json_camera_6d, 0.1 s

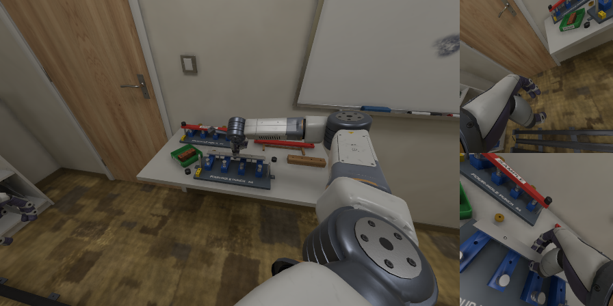R 27 7 765, -1 79 61, 18 -60 78, 21, tips 15 30 124, 23 66 125, 6 66 125, -10 43 56, -22 42 51. L -507 179 376, 0 79 61, 14 60 -78, 41, tips 15 -19 124, 24 -75 125, 7 -75 126, -10 -40 66, -21 -39 60. Base. Head -41 37. Camera 527, 0 -79 -61
{"right": {"position": [0.027, 0.007, 0.765], "rotation": [-0.983, -0.120, 0.139, 0.183, -0.597, 0.781], "gripper": 0.021, "thumb": [0.015, 0.030, 0.124], "index": [0.023, 0.066, 0.125], "middle": [0.006, 0.066, 0.125], "ring": [-0.010, 0.043, 0.056], "little": [-0.022, 0.042, 0.051]}, "left": {"position": [-0.507, 0.179, 0.376], "rotation": [0.990, -0.086, 0.115, 0.144, 0.605, -0.783], "gripper": 0.041, "thumb": [0.015, -0.019, 0.124], "index": [0.024, -0.075, 0.125], "middle": [0.007, -0.075, 0.126], "ring": [-0.010, -0.040, 0.066], "little": [-0.021, -0.039, 0.060]}, "base": [0.000, 0.000, 0.000], "head": [-0.715, 0.654]}

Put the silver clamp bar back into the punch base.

{"right": {"position": [0.027, 0.009, 0.767], "rotation": [-0.983, -0.120, 0.139, 0.183, -0.598, 0.781], "gripper": 0.007, "thumb": [0.016, 0.046, 0.119], "index": [0.023, 0.057, 0.123], "middle": [0.005, 0.058, 0.122], "ring": [-0.011, 0.043, 0.055], "little": [-0.021, 0.041, 0.051]}, "left": {"position": [-0.507, 0.179, 0.375], "rotation": [0.990, -0.086, 0.115, 0.143, 0.605, -0.783], "gripper": 0.041, "thumb": [0.015, -0.019, 0.124], "index": [0.024, -0.074, 0.125], "middle": [0.007, -0.075, 0.125], "ring": [-0.010, -0.040, 0.066], "little": [-0.021, -0.039, 0.060]}, "base": [0.000, 0.000, 0.000], "head": [-0.713, 0.655]}
